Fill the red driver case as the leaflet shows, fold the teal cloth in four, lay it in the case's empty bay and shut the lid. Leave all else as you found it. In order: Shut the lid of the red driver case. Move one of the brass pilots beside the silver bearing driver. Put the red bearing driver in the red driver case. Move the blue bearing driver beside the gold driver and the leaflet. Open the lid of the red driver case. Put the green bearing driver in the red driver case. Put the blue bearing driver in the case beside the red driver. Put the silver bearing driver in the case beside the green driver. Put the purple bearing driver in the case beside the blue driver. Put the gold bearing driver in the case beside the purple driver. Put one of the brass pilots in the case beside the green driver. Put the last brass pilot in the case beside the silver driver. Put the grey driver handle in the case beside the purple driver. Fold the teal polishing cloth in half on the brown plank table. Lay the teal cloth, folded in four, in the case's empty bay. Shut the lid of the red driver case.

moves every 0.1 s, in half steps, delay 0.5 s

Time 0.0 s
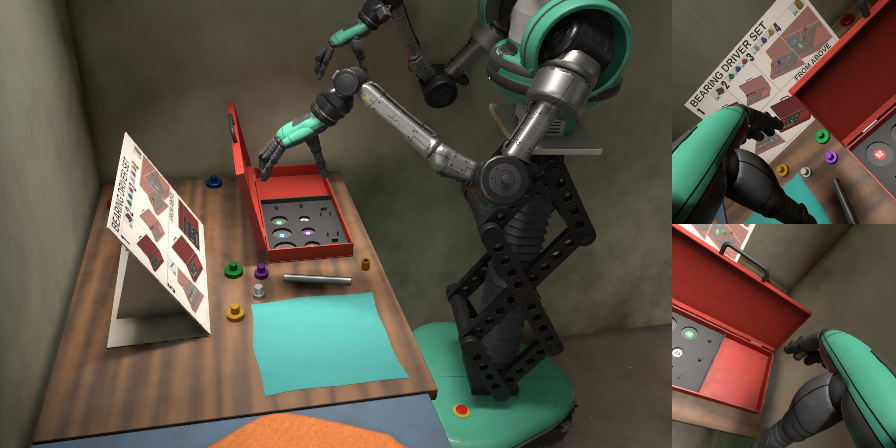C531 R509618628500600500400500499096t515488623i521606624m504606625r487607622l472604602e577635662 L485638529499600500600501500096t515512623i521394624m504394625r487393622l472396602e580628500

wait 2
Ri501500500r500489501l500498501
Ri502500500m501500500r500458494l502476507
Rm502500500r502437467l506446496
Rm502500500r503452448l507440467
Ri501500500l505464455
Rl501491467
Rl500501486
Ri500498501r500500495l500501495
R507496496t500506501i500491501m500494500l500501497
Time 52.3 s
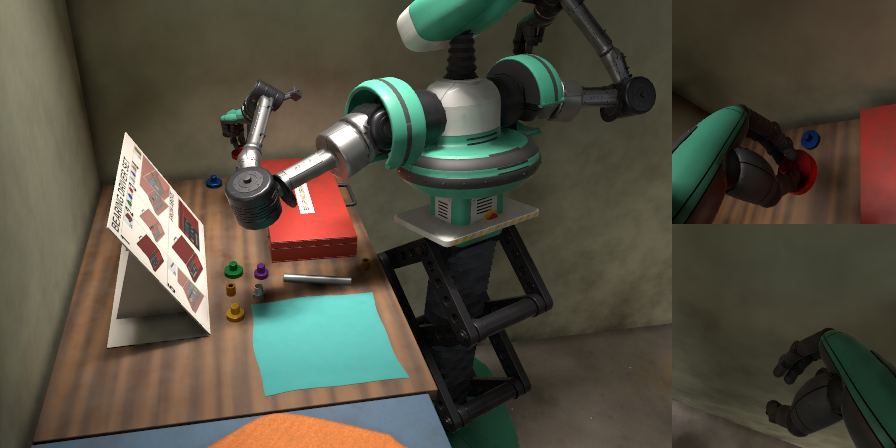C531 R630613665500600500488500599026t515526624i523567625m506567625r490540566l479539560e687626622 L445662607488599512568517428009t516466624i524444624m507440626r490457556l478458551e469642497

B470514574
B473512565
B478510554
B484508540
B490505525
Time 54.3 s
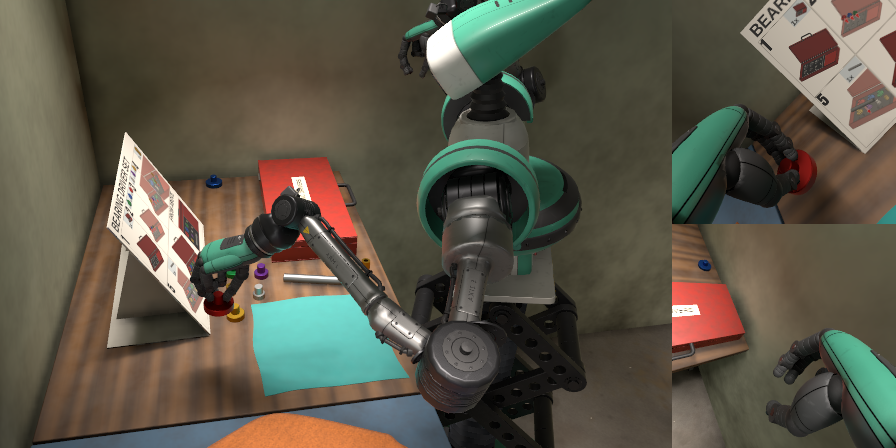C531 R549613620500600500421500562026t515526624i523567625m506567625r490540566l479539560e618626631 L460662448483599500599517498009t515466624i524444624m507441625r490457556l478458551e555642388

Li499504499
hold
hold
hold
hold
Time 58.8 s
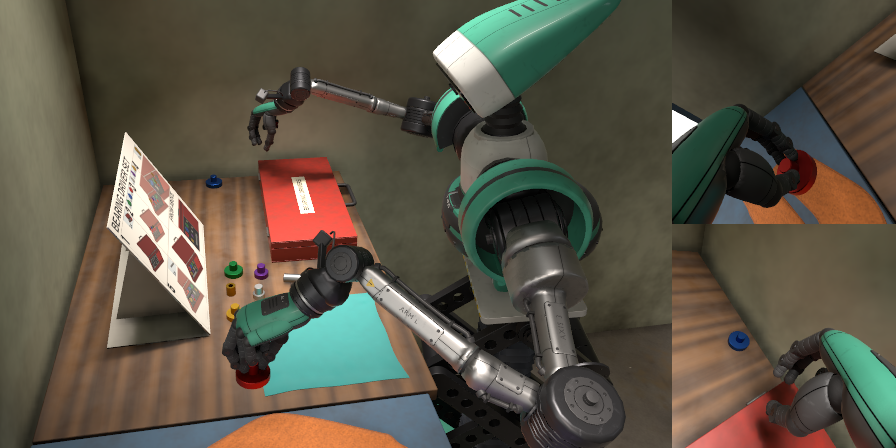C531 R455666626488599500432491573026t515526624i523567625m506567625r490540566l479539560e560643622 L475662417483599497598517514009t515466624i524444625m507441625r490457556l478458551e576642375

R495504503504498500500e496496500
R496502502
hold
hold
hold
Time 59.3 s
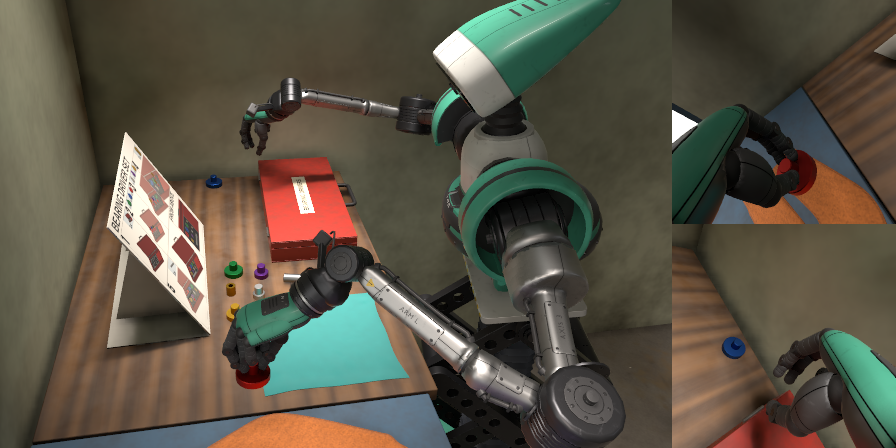C531 R451669628488599511431484571026t515526624i523567625m506567625r490540566l479539560e557642622 L475662417483599497597517514009t515466624i524444625m507441625r490457556l478458551e576642375

hold
hold
R500498500
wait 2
R497500499t500499500i501501500m500501500
R488506502500502500500t500495500i501505500m500505500
R472516506501504502500i500505500
R450528513501506502500
R432538517500508500500 Lt500483494m498513493
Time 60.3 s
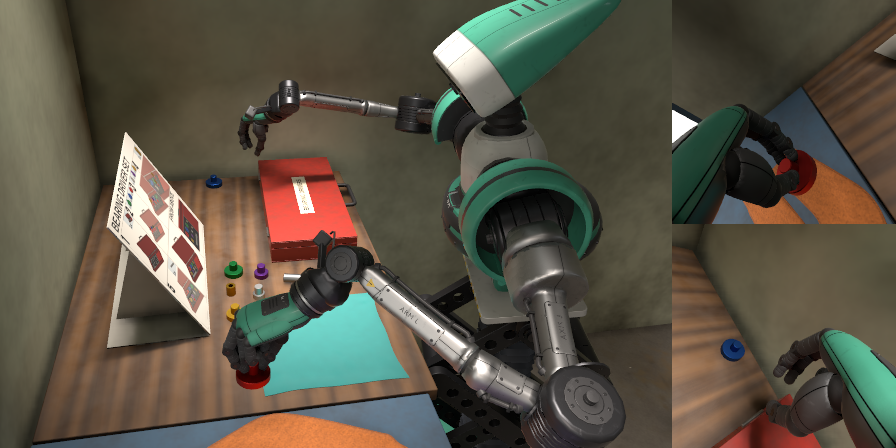C531 R450669629488599512431483570026t515526624i523567625m506567625r490540566l479539560e556641622 L475662417483599497598517514009t515466624i524444625m507441625r490457556l478458551e576642375

R421544518500510500500
R419546519501510502500
R423544521502508504500
R432542521
R448534517503502501500
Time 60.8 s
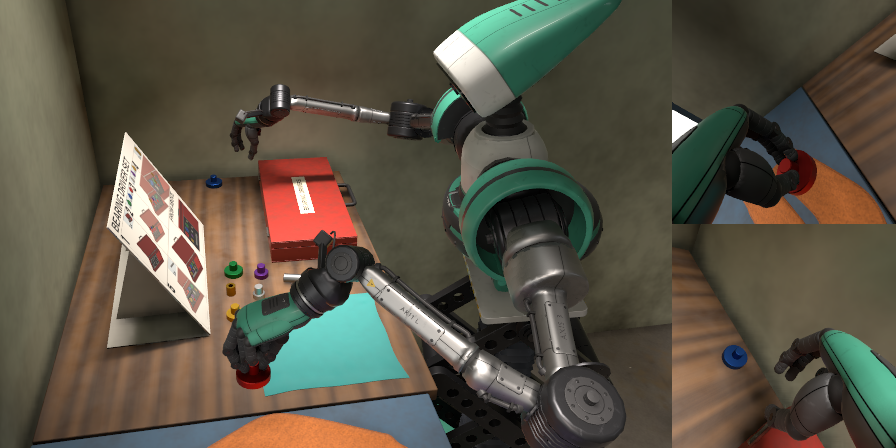C531 R441674631488599512433483573036t515522624i523572625m506572625r490540566l479539560e548646616 L476662417483599497597517514009t515466624i524444625m507441625r490457556l478458551e576642375

R464524513
R481512508
R493504504
hold
hold
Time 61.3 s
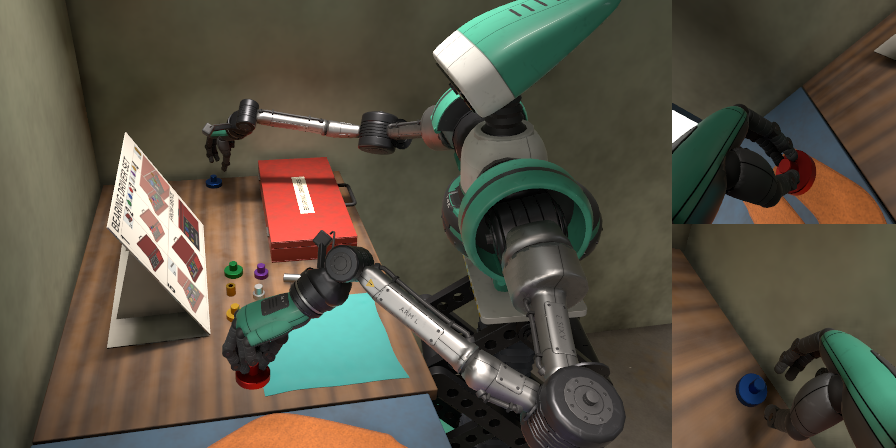C531 R423685635489599513437483576036t515521624i523572625m506572625r490540566l479539560e530647602 L475662417483599497597517514009t515466624i524444625m505441625r490457556l478458551e576642375

hold
R499516503 Lt498483494
R499532503t500503500i500497500m500498500
R499544503t500509500i500491500m500492500
R499540503t500512500i500488500m500489500
R501526502t500511500i500488500m500489500
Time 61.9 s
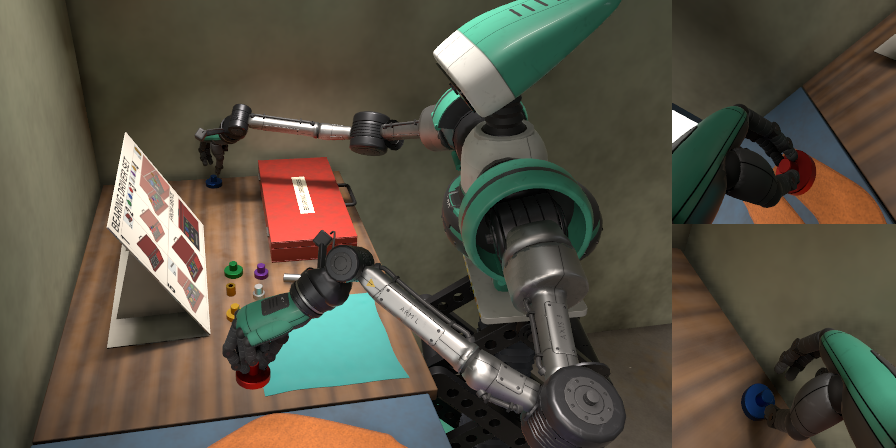C531 R421687636489598514437482576036t515521624i523572625m506572625r490540566l479539560e527646599 L475662417483599497598517514009t515466624i524444625m505441625r490457556l478458551e576642375

R501510502t500503500i500494500m500495500
Rt500499500m501500500
R500502500t501506498i499497498m500497498r500500499l500500499
Rt502514495i499493497m500494497r500500497l501500497
Rt502519493i498491496m499491496
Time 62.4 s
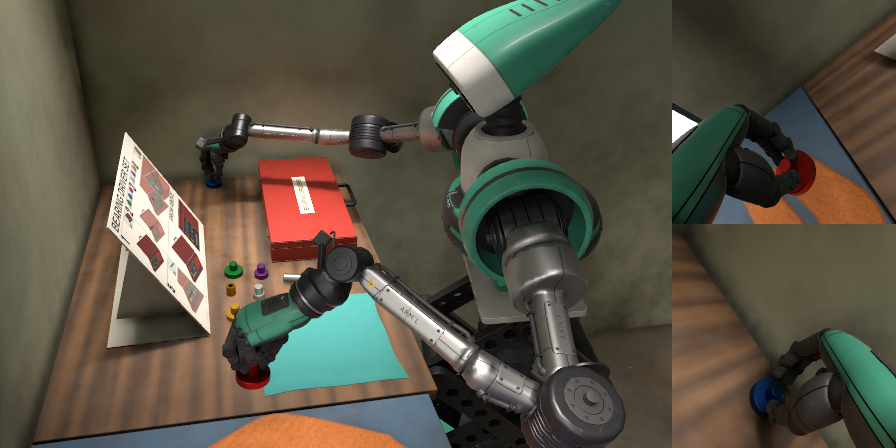C531 R420695637489598514437482576017t515531624i524562626m506563625r490540566l479539560e526648597 L475662417483599497598517514009t515466624i523444625m505441625r490457556l478458551e576642375

Rt502517494r500500497l501501497
Ri498491497r500500497l501500497
Rr500500497l500500498
R500500500498500501500r500500497l500500498e501492506
Re500484513
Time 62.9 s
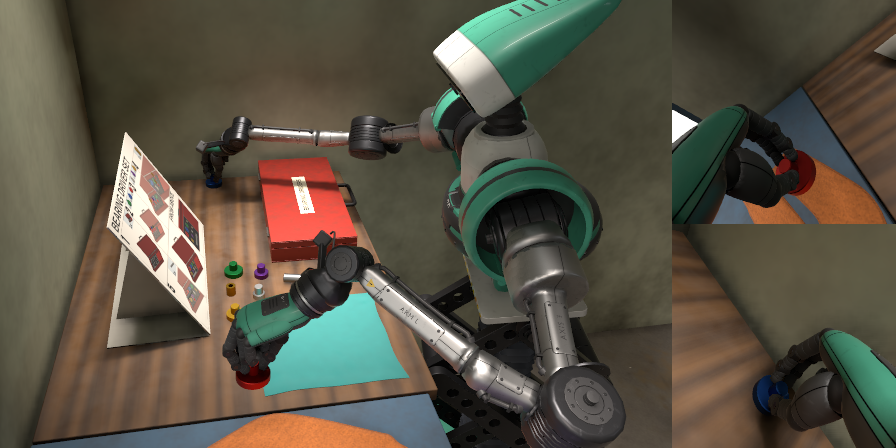C531 R420695637489598514437482576010t515534623i524559625m506561625r490540564l479539558e526648597 L475662417483599497598517514009t515466624i523444625m505441625r490457556l478458551e576642375

Rr500501497l500501498e501478515
R500500500e500476513
Re500474513
Rr499501499l500501499e498474513
R500502500e499476510
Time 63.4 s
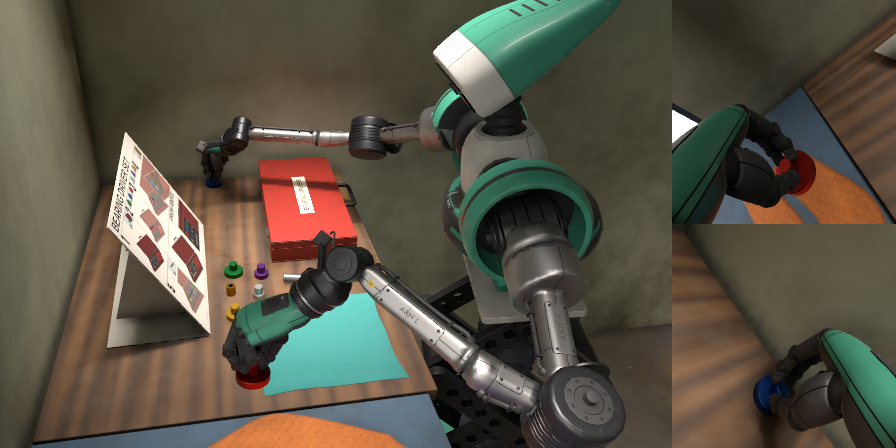C531 R420695637489598514437482576010t515535623i523558625m505560625r490540560l479539554e526647597 L475662417483599497598517514009t515466624i523444625m505441625r490457556l478458551e576642375

Re497476506
R502502499r500501499l500501499e495474507
Re496474505
Re495476503
hold
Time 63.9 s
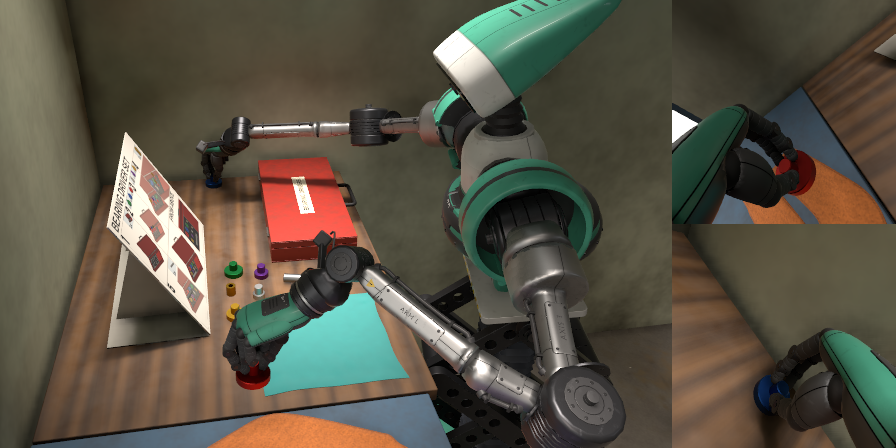C531 R420695637488598514437482576010t515535623i523558625m505560625r490541557l478541552e526640601 L475662417483599497598517514009t515466624i523444625m505441625r490457556l478458551e575643375

hold
hold
R501482497
R502460492
R509440470500494500500
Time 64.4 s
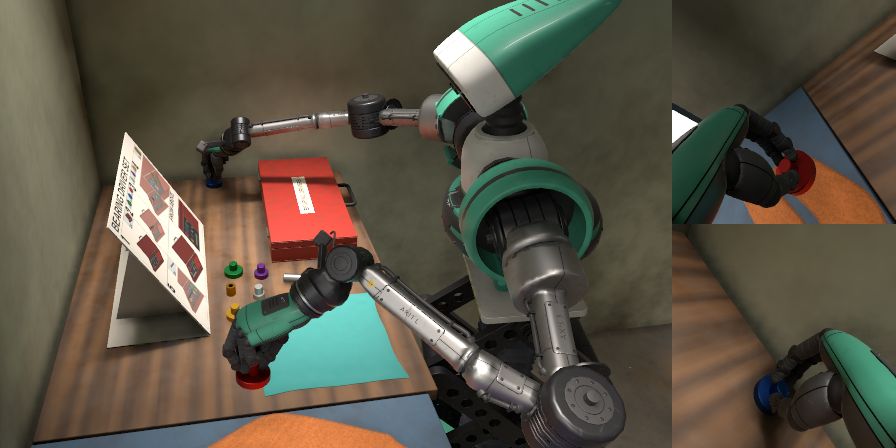C531 R420695637488598514438482576009t515535623i523558625m505560625r490542556l478542551e525634602 L475662417483599497597517514009t515466624i523444625m505441625r490457556l478458551e576642375

R520438444500488500500e535466544 Lt497483493i499504498
R532448417500480500500
R538462398499476498500
R541472387499474498500
R540476385499474498500t501516495r500501500
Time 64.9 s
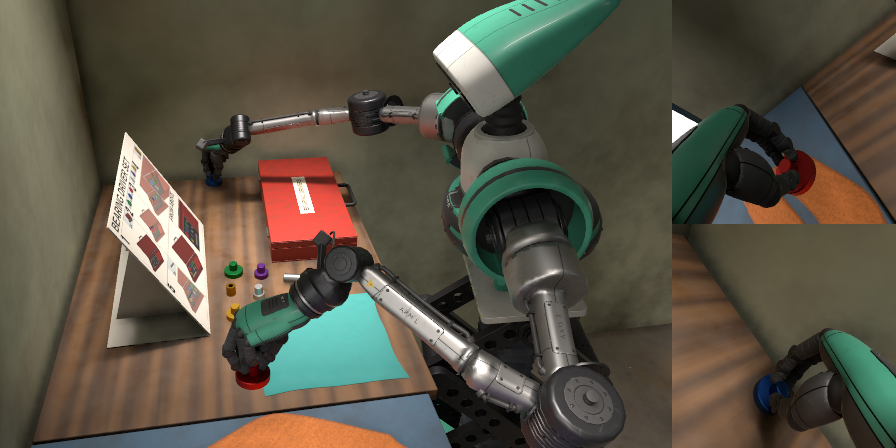C531 R421691636488598513437482576009t515535623i523558625m505560625r490542556l478542551e528632605 L475662417483599497598517514009t515466624i523444625m505441625r490457556l478458551e576642375

R538480386499476498500
R535482383499476498500e511490508
R534488382498472501500e505490504
R531492381498468501500
R531498381499466498500 Lt500483495i500502500
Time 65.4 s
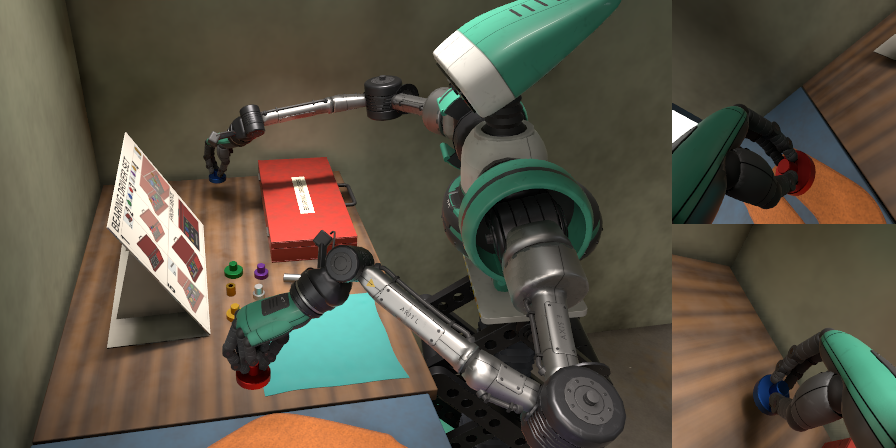C531 R429680613486598512425482563009t515535623i523558625m505560625r490542556l478542551e538627615 L475662417483599497598517514009t513466623i523445624m505441625r490457556l478458551e576642375

R526498379499468498500
R526500379499470498500
R526500379500472500500e473502480
R526500381500472500500e470500478
R526502381498470501500e468502474 Lt499483494i499503499
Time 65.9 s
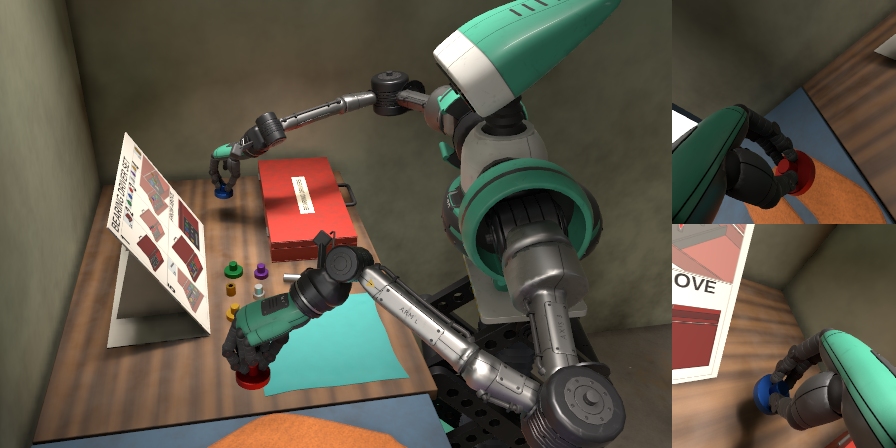C531 R438678584483598508412482544009t515535624i523558625m505560625r490543556l478542551e539626616 L475662417483599497598517514009t513466623i523445624m505441625r490457556l478458551e576642375

R526502381497470499500e465508469
R525502382499472498500e462506464
R525502382500472500500t500516494m500491496e459508458
R525502382500472500500e459508454
R526502381500472500500e459508449
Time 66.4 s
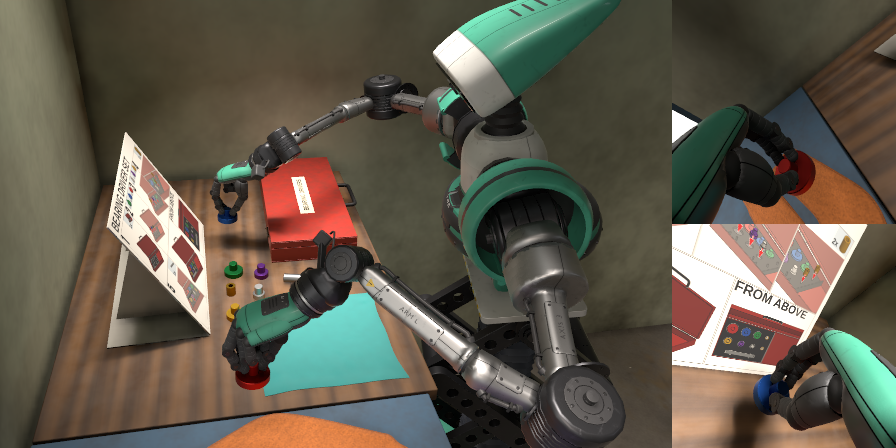C531 R444678554482598504404482521009t515535624i523558625m505560625r490543556l478542551e532627611 L475662417483599497598517514009t514466624i524444625m505441625r490457556l478458551e575643375

R525500382498472501500e460506447
R524504385498470501500e463506445
R519506385498468501500e464508442
R514508383500472500500e465510430
R507514383500478500500e463514420
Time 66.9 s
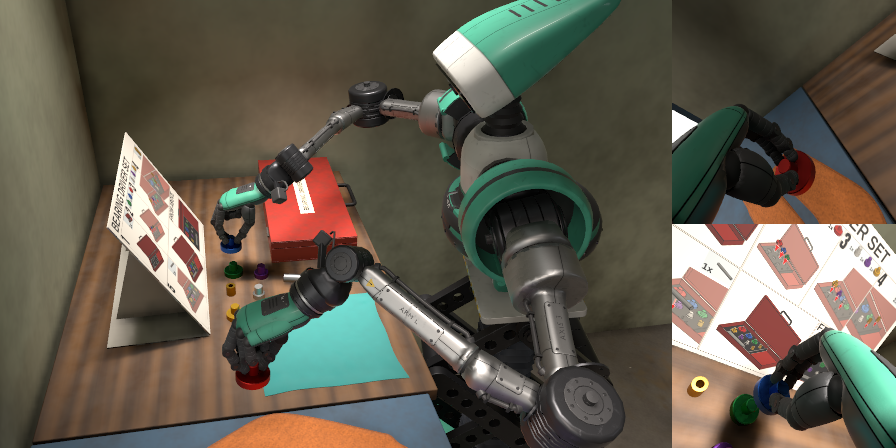C531 R450679527482598500402482499009t514535624i523558625m505560625r490543556l478542551e525629603 L475662417483599497598517514009t514466624i523444625m505441625r490457556l478458551e575643375

R501516381498480501500e467512413
R498522387498480501500e474514414
R496518409498482501500e482512430
R498514437498488501500e490508448 Lt500483494
R499508469
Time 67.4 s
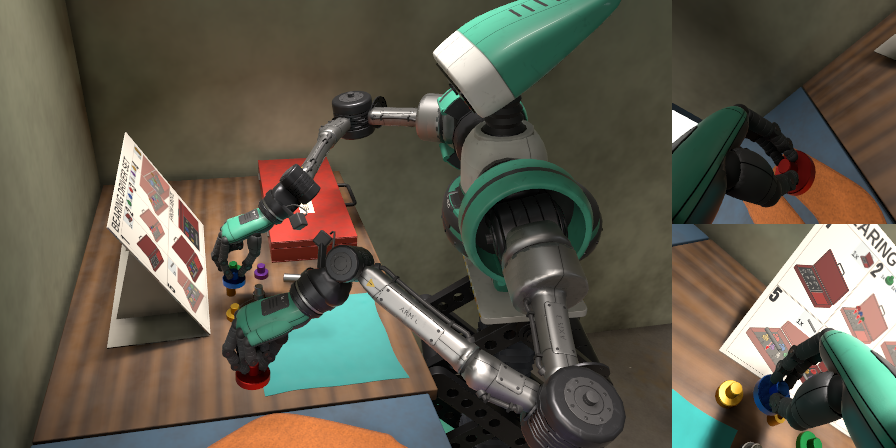C531 R456681495483598496405483472009t514535624i523558625m505560625r490543556l478542551e513631583 L475662417483599497598517514009t514466624i523444625m505441625r490457556l478458551e576642375

R499500489498498501500
hold
hold
hold
R503512501
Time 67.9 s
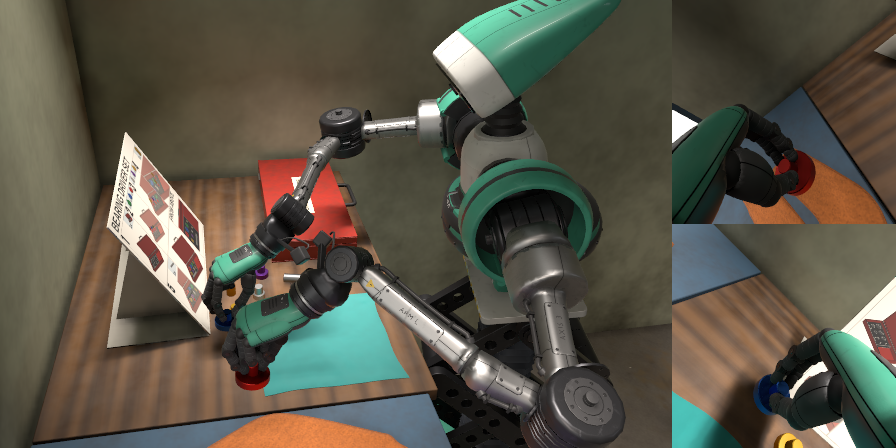C531 R455685472484598493410483459009t514535624i523558625m505560625r490543556l478542551e509634567 L475662417483599497598517514009t514466624i523444625m505441625r490457556l478458551e576642375

R503528501
R504538503
R503538501
R503532501
R502526499
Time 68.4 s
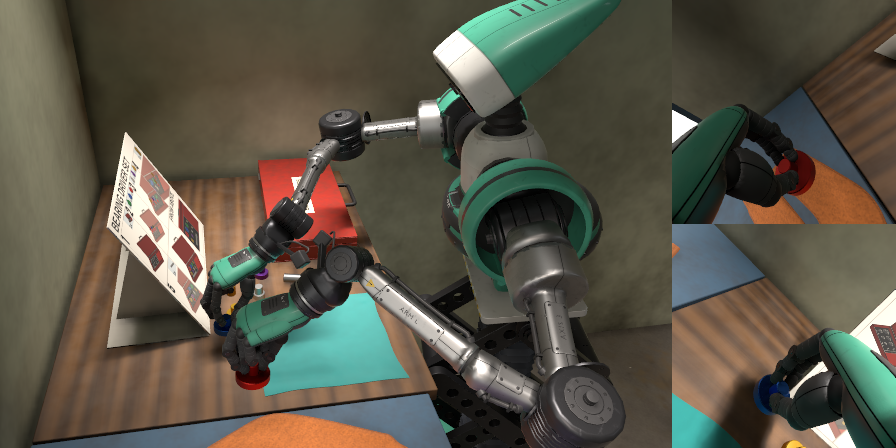C531 R455685471484598492411482459009t514535624i523558625m505560625r490543556l478542551e509634567 L475662417483599497598517514009t514466624i523444625m505441625r490457556l478458551e576642375

R502514499
hold
hold
Lt501482493i499504498
hold
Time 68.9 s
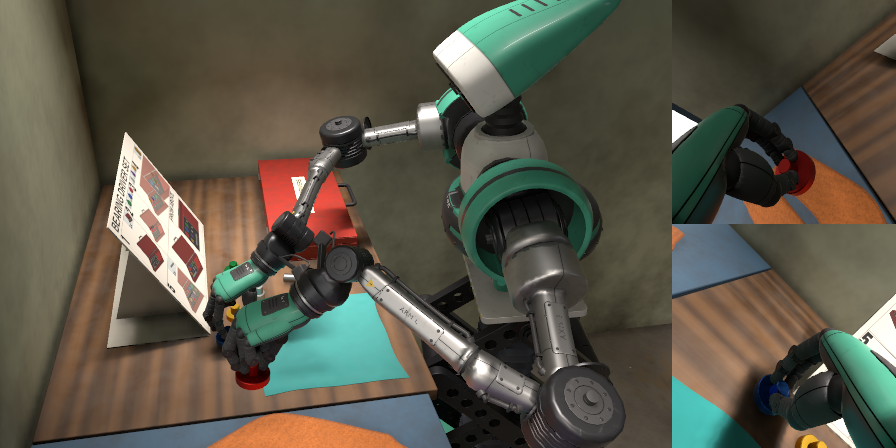C531 R456693471484598492411482459009t514535624i523558625m505560625r490543556l478542551e510638567 L475662417483599497598517514009t514466624i523444625m505441625r490457556l478458551e576642375

Rt500508497i499496498m500495498
R501498502t501500500i500499500m500499500
R501496502t500499500i500501500m500501500
Rt500499500i500502500m500502500
R500486500t500499500i500502500m500502500
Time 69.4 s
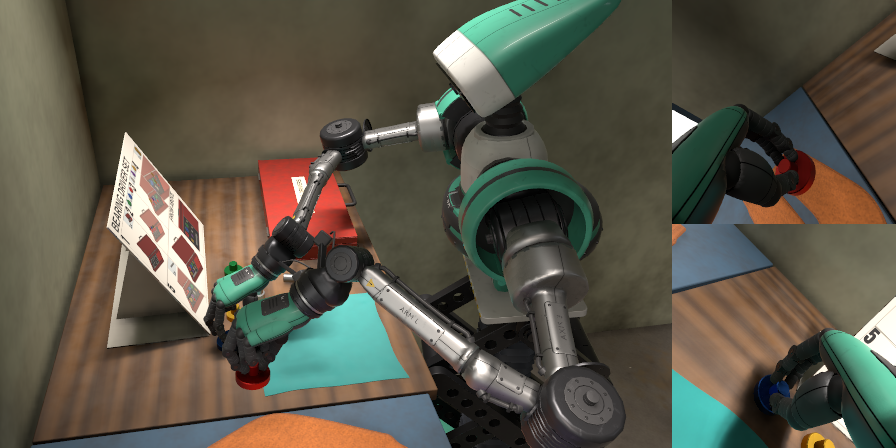C531 R456695471484598492411482459009t514535624i523558625m505560625r490543556l478542551e510639567 L475662417483599497598517514009t514466624i523444624m505441625r490457556l478458551e576642375

R498468501t500498500i500503500m500503500
R500450513t500492500i500509500m500508500r500498503l501498502e495470516
R506442536501502502500m501506500r500497504l500499503
R510448565499504503500t501497500i500503500m501501500r500498506l500498506
R516466592499504503500l500499504
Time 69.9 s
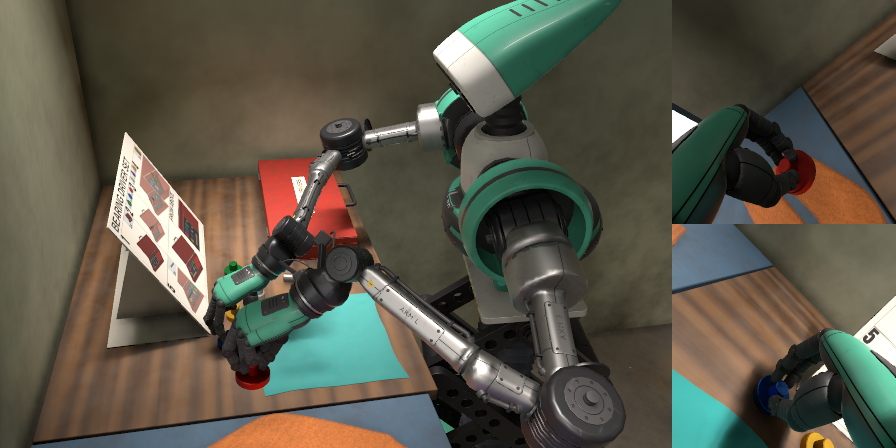C531 R456695471484598492411482459014t514532624i524560625m505562625r490543556l478542551e510639567 L475662417483599497598517514008t515466624i523444624m505441625r490457556l478458551e576642375

R516480610498504505500e536488604
R518486618498506505500r500500502l501500502e546486605
R518488618498506505500r500500502e555486602
R519488615498506505500r500500502l500500502e564488597 Lt499483494
R519488615498506505500r500500502e573488592
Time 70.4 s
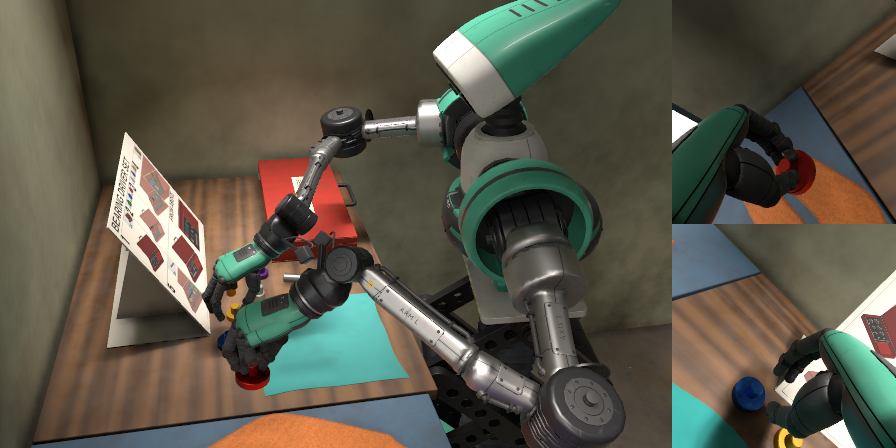C531 R457683480482598492410480461027t515526624i524568625m506568625r490540562l478540556e512633579 L475662417483599498598517514008t515466624i523444624m505441625r490457556l478458551e576642375

R520488617497506504500e582486588
R518486618497506504500e589484581
R517488616500506504500e593480575
R517486616498506505500 L499500510500502500500
R519486615498504505500 L496504530500506500500
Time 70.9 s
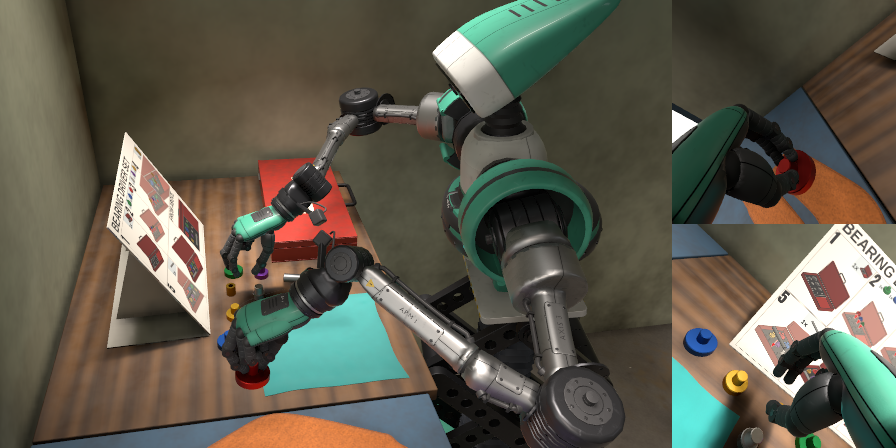C531 R461680508476597491410475465026t515526624i524567625m506567625r490540565l478539559e526630604 L475662417483599498598517514009t514466624i523444624m505441625r490457556l478458551e576643375

R518488600498504505500 L493506542500508500500
R515492574499504503500 L493506547498508501500
R512496552499504503500 L493506545500508500500
R513496545 L492506541501510502500
R513496545499502503500 L493504538501508502500e472356499
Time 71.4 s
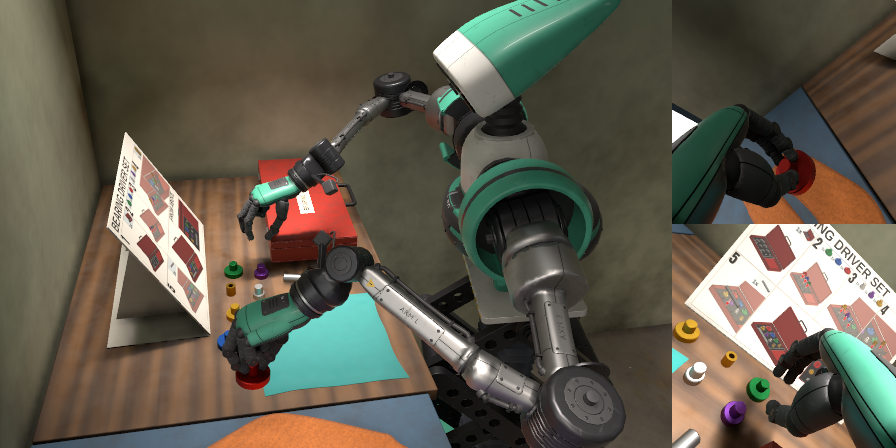C531 R465676537471595491409470471026t515526624i524567625m506567625r490540566l478539559e550626622 L475662418483599498598517513009t514466624i523444624m505441625r490457556l478458551e574641375

R522492561499504503500 L491506555501510502500e453310519
R534492584498506505500 L487512582500516500500e421318547
R548492601498506508500 L489518610502522499500
R556494604497506511500 L492518616502524499500
R562492598497504511500 L500516614503524501500
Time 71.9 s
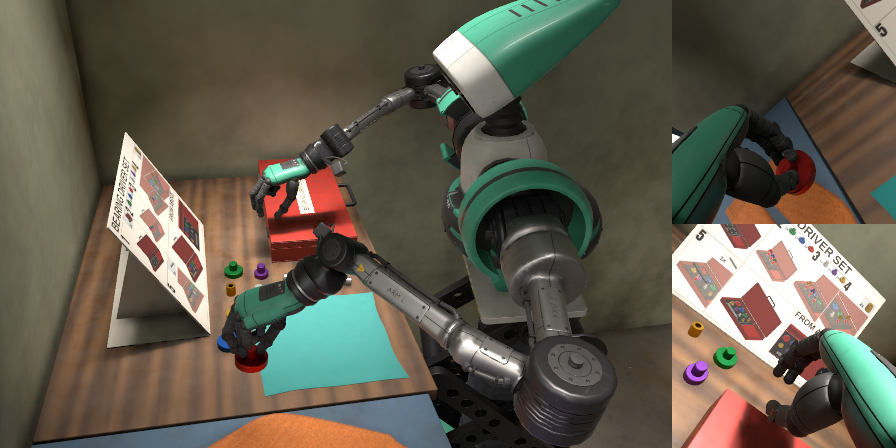C531 R468675553468594491410467473026t515526624i524567625m506567625r490540566l478539559e563624627 L473664429483599498598517506009t514466624i523444624m505441625r490457556l478458551e569627373

R568494595497506511500 L504516609503524501500
R571494593498506513500 L512514607503522501500
R571496593497506511500 L519512606503522501500
R572498591497506511500 L525512605501522502500e439500551
R574502585498506513500 L528512603500522500500e440518544
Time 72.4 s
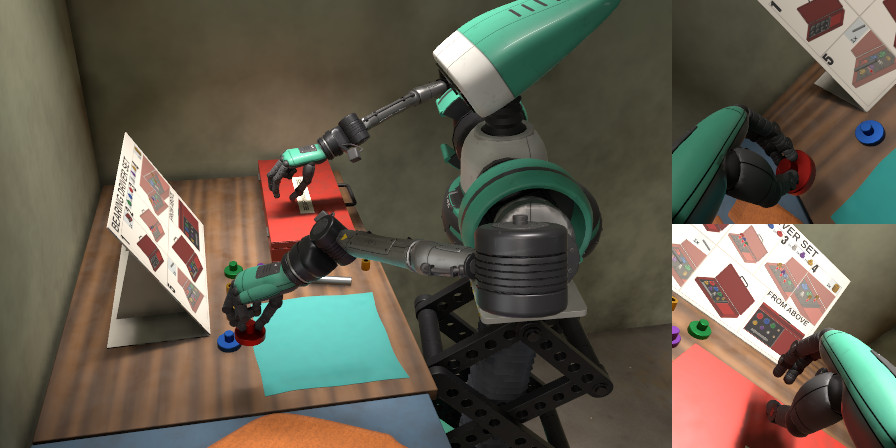C531 R478673576461592491411460478026t515526624i524567625m506567625r490540566l478539559e593618628 L471668451483599501598517491009t514466624i523444624m505441625r490457556l478458551e547589386

R579512566498506513500 L531512599502522499500e442534540
R582520547498504513500 L533510598503522501500e447526545
R584530520499502510500e553492455 L530510584503518501500e456514549
R584538500499500510500 L525506566501514502500e466512541
R573538488498500508500 L515502540500508500500e479514520
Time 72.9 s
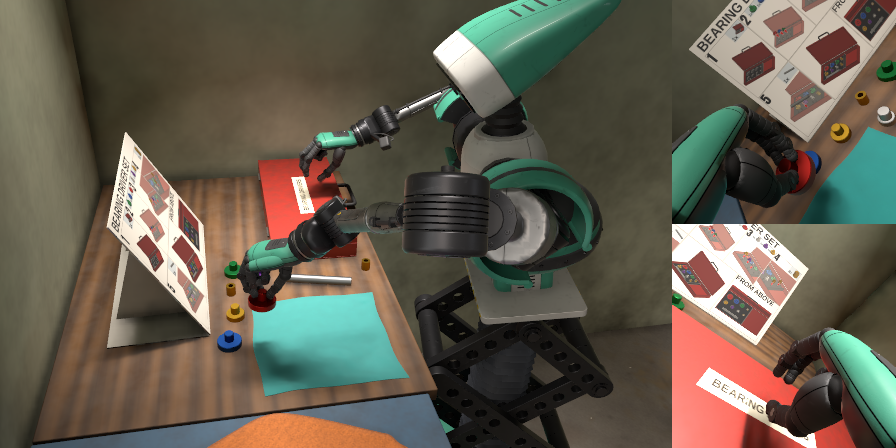C531 R496672600452587491415451484026t515526624i524567625m506567625r490540566l478539559e618607617 L475672478483599504595517473009t514466624i523444624m505441625r490457556l478458551e530587400

R558534485497498506500 L507502517e490512510
R536520487497498504500 L499498503
R517510493
hold
hold
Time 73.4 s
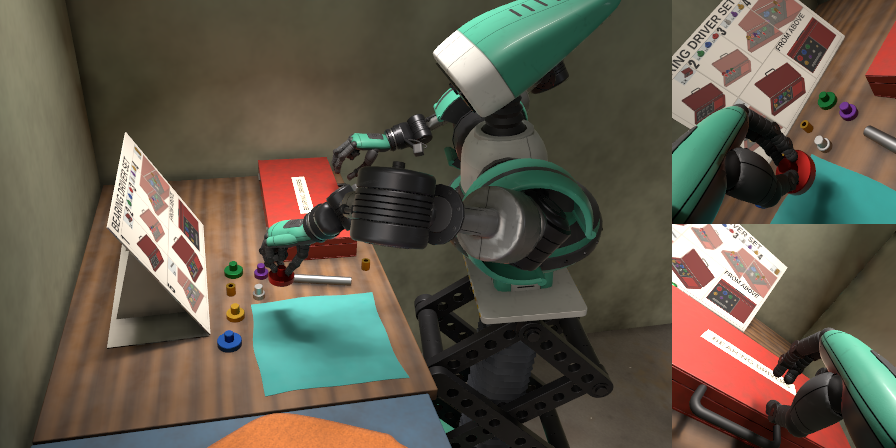C531 R516678607442581491420442487026t515526624i524567625m506567625r490540566l478539559e632607606 L482674499484598507589517459009t514466624i523444624m505441625r490457556l478458551e519592410

hold
R497516499
R492530498
R485540497
R478538498501500502500
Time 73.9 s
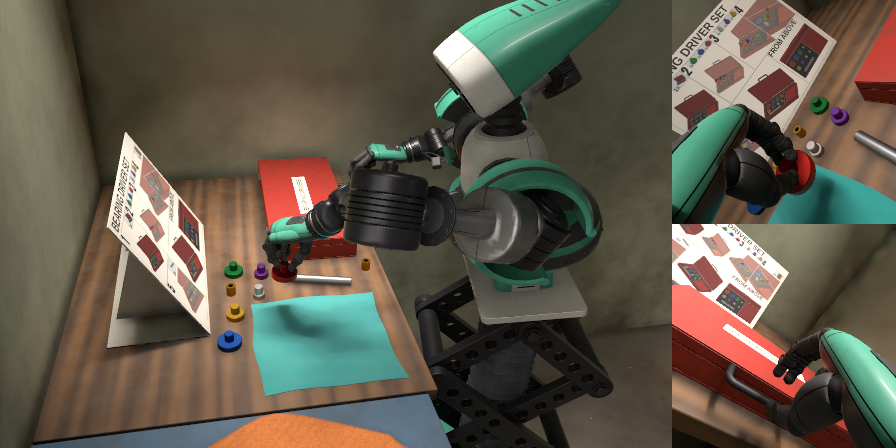C531 R523682605440580490422439487026t515526624i524567625m506567625r490540566l478539559e634607604 L482674499484599507589517458009t514466624i523444624m505441625r490457556l478458551e519592410

R478536496
R480528497
R487516498 Lm501512495
hold
hold
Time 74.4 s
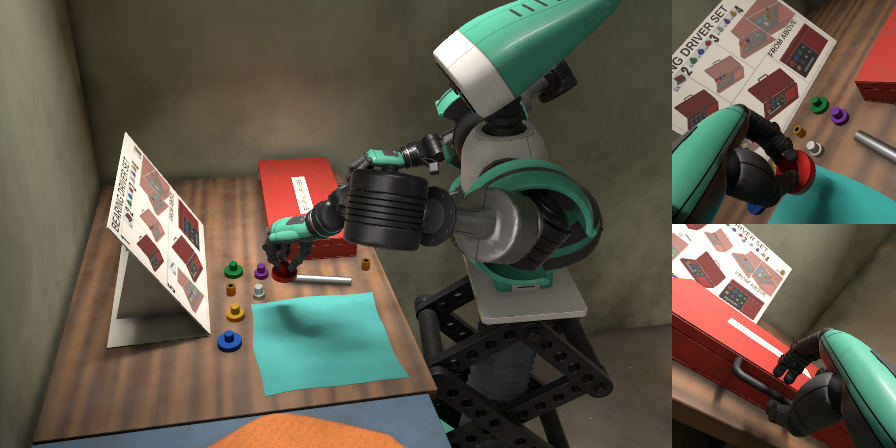C531 R520688605440580489421440487026t515526624i524567625m506567625r490540566l478539559e632614607 L482674499484599507589517458009t514466624i523444624m505441625r490457556l478458551e519592410

Rt500501500i500498500m500498500
R500500500t500504500i500496500m500496500
Ri500496500
Rt500503500i500496500m500496500
Rt500503500i500496500m500496500
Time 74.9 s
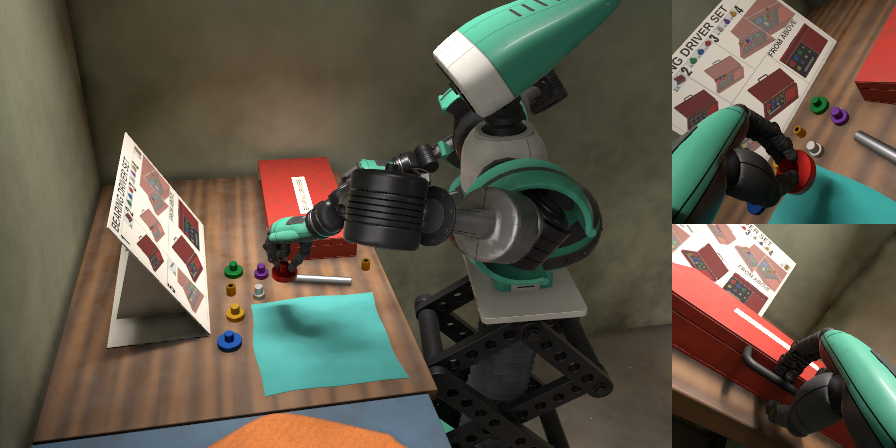C531 R517693604440579490422439486025t515526624i524567625m506567625r490540566l478539559e631619609 L482674499484599507589517458009t514466624i523444624m507440626r490457556l478458551e519592410

Rt500503500i500495500m500496500
Rt500503500i500495500m500496500
Rt500503500i500495500m500496500
Rt500503500i500495500m500496500
Rt500503500m500496500
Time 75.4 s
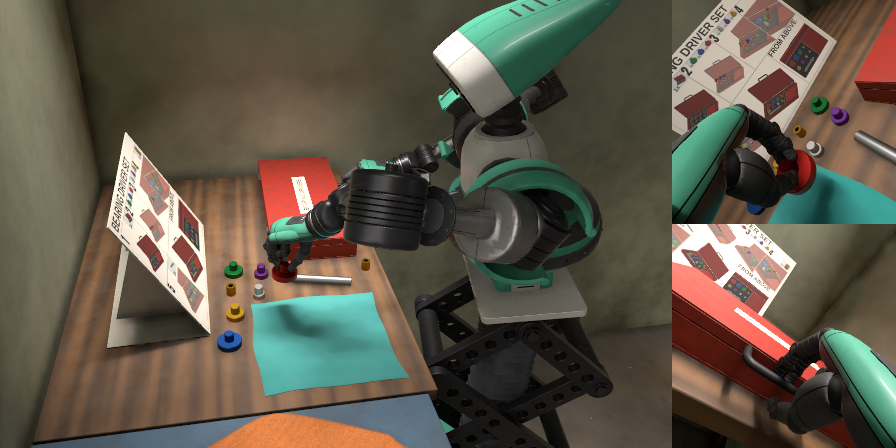C531 R517693604440579490422439486016t515530624i524562625m506562625r490540566l478539559e631619609 L482674499484599507589517458009t514466624i523444624m507440626r490457556l478458551e519592410

Rt499503500i500500499m500496500
Rt499504500m500496500
Rt500504500 Lt501482493i499503499m498513494
Rt500504500m500501500
Rt500504500i500501500
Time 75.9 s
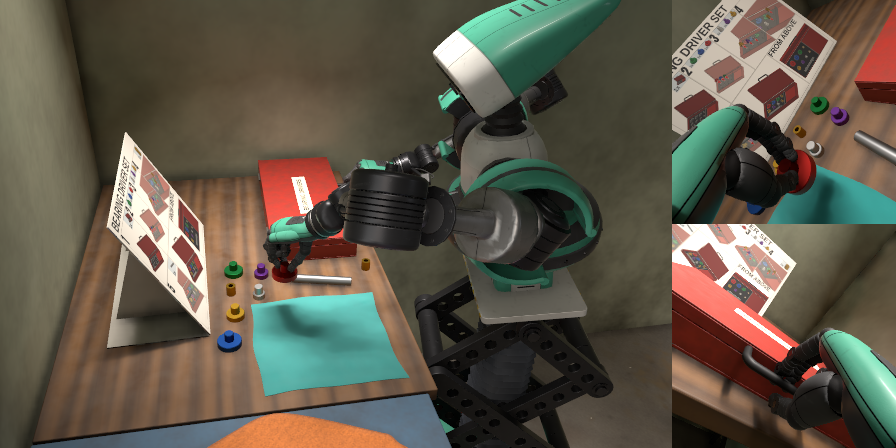C531 R517693604440579490422439486005t516535624i524556626m506555625r490540566l478539559e631619609 L482674499484599507589517458009t514466624i523444624m507440626r490457556l478458551e519592410

Rt500501500i499500500m500498499
Rt501505498i499497499m500494498r500500499l501500499
Rt501510495i499494498m499492496r500500497l501500497 Lt500483494i499505499m500514493
Rt502514494i499493497m499491495
Ri499494498r500500497l501500498
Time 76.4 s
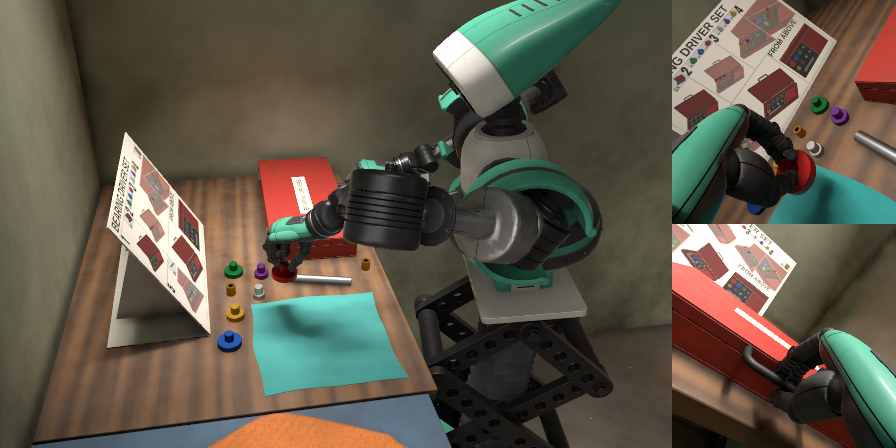C531 R517693604440579490422439486000t515540624i524557625m506553626r490540566l478539559e631619609 L482675499484599507589517458009t514466624i523444624m506440626r490457556l478458551e519592410

R502492499t501512495m499492496r500500497l500500498
R502482499501500497500r500500497l500500498
R502472499r500500497l500500498
R502468499500500496500r500500497l500501498
R499458498500500496500l500501498
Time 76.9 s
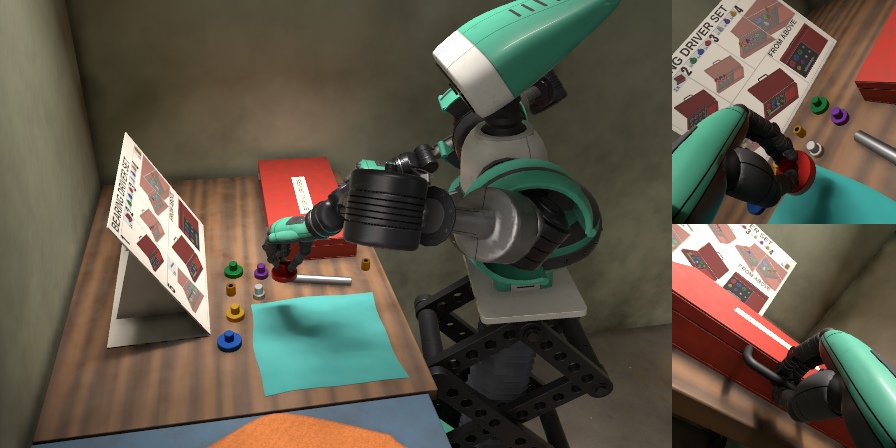C531 R517693604440579490422439486000t516544623i523555624m507551625r490540563l479540556e630619609 L482675499484599507589517458009t514466624i523444625m506440625r490457556l478458551e519592410

R494444497501500493500t501511496r500501498l500501498
R485424497502500492500
R475408495502500487500
R462398493504500486500i499494498r499501499l500501499
R451396493503500485500
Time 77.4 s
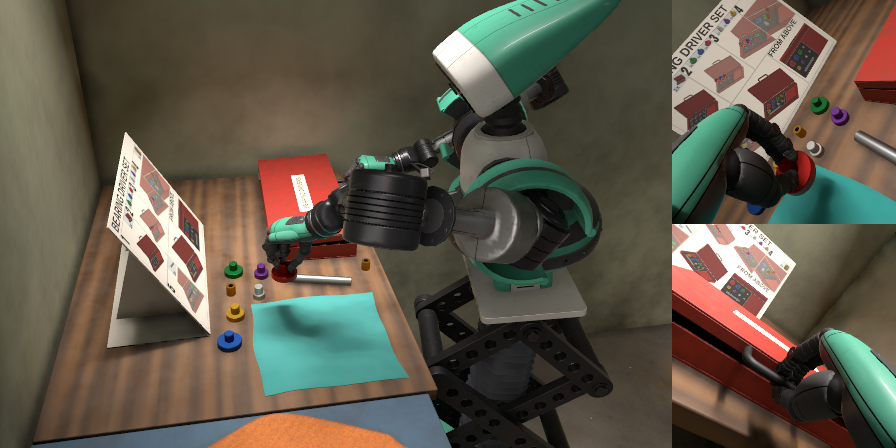C531 R516689604442581490421441486000t516544623i523555624m506551625r490540559l479540553e631615609 L482675499484599507589517458009t514466624i523444625m506440625r490457556l478458551e519592410

R440398489503500485500r500501499
R428404489503500485500r500502499
R417412486501500486500
R410420485502502487500t501512495 L502500499502502499500
R400430484502502487500
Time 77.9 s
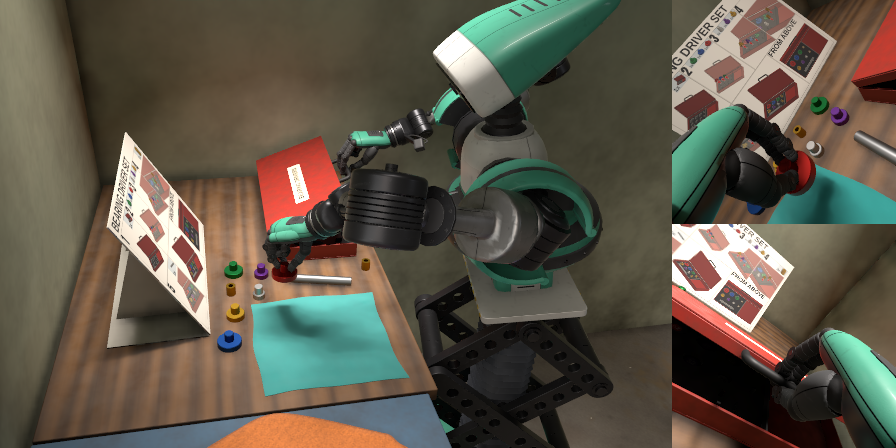C531 R512671604450586491415449486000t516545623i524555624m506551625r490541557l478541551e627598608 L482674499484599507589517458009t514466624i523444625m506440625r490457556l478458551e519592410

R392440481502500487500e377426462
R388454479501498486500e381454474 L500498500
R389466480502500487500e392482490
R396478484502502487500e402498501
R404488486501502490500m500493497e410506501
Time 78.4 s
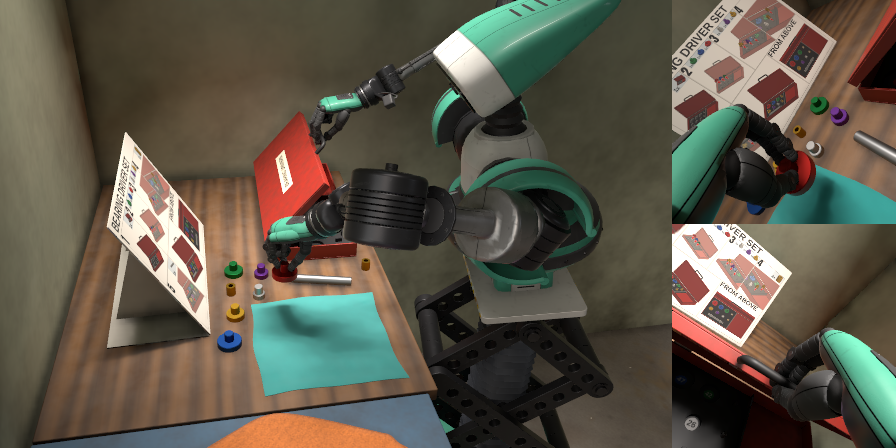C531 R492647601463593494409463485000t516545623i524554624m506550624r490543556l478542551e599566602 L482675500485599507589517458009t514466624i523444625m506440625r490457556l478458551e519592409

R421496488501500493500e426512502
R441500491502500495500e444514501
R456500494e458512502 L500498500
R464500497501500497500i498495498e464510501
R471502497501500497500t500509497i499496499m499494497r500501499l500500499e470510500
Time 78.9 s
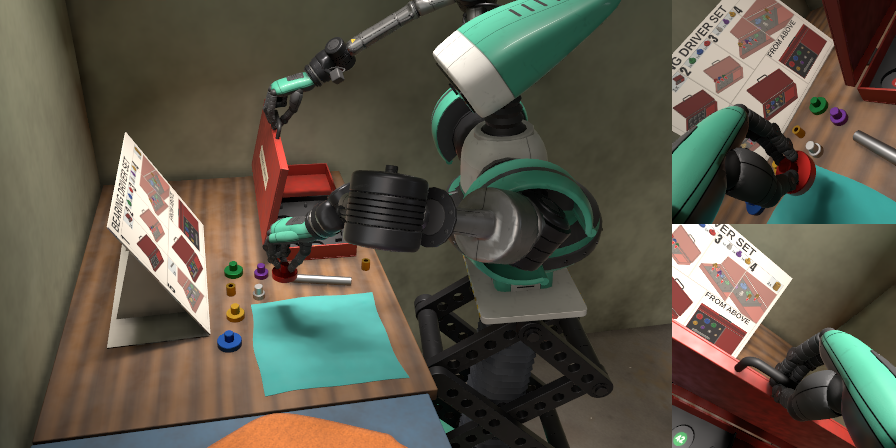C531 R468638596475597496405474484000t516545623i524553624m506550624r490543556l478542551e576559597 L482674499485599508589517458009t514466624i523444625m506440625r490457556l478458551e519592409

R478504498t499500500i500501500m499498499r500501498l500501499e478510501
R483502498t499499500i500501500m499499500r500500501l501500501e485506501
R486502499500500500500r500498503l501499503e487504500
R487502498499500498500t500506497i499496499m499496498r500498504l501498503e487506500
R487502498t501513495i499493498m499493496r500499502e487506500
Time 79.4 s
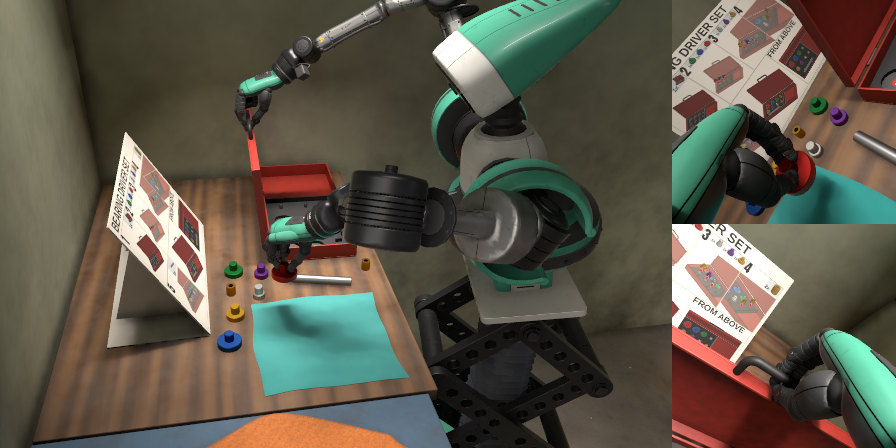C531 R452638593481598497403480483000t516545623i523554624m507549625r490543556l478542551e560562597 L482674500485599508589517458009t514466624i523444625m506440625r490457556l478458551e519592409

R490500499t500514495i499492498m499492496r500501499l500500499e491504500
R495500498502500499500e496502500
Ri498493497r499501498e498502501
Rl500501499
hold
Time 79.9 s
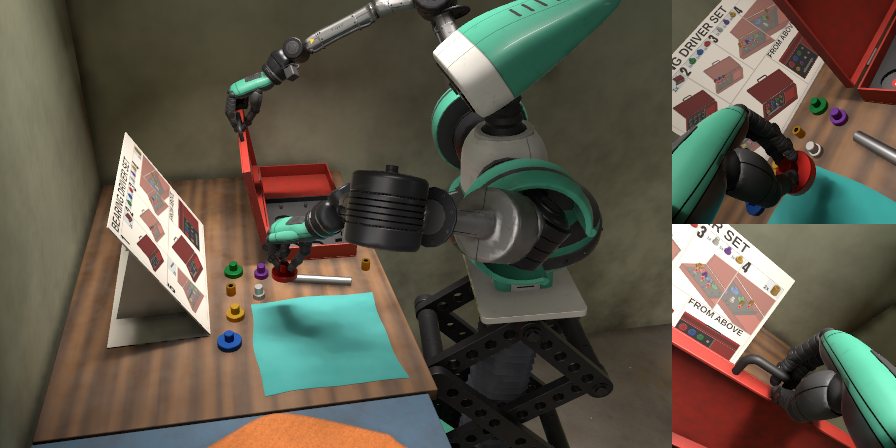C531 R448639593482598497403482483000t517544623i523554625m506549625r490542558l479541553e556564597 L482675500485599508589517458009t514466624i523444625m506440625r490457556l478458551e519593409

hold
Rt500503498i500499499m501501499r500499502l500499501
Rt499487501i501509500m501515501r501497504l501499503
Rt498476502i501513500m501524502r501498508l501498507
Rt498477502i500515501m500518501r500499507
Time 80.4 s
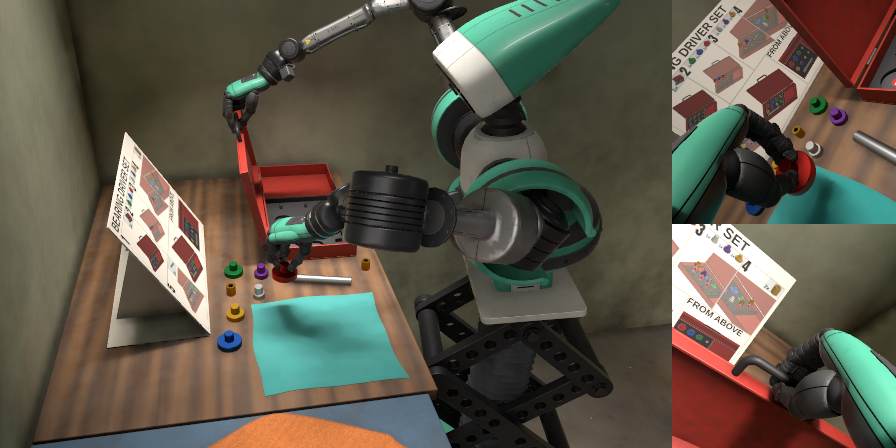C531 R447639593483599497403483483000t516547623i523554625m505547624r489543556l478542551e555564597 L482675500485599508589517458009t514466624i523444625m506440625r490457556l478458551e519592409

Rt499481502m500511500
Rt499483501r500500502l500500502
Rt500484501
Rt500484502
Rt500485502
R504508503t500486502
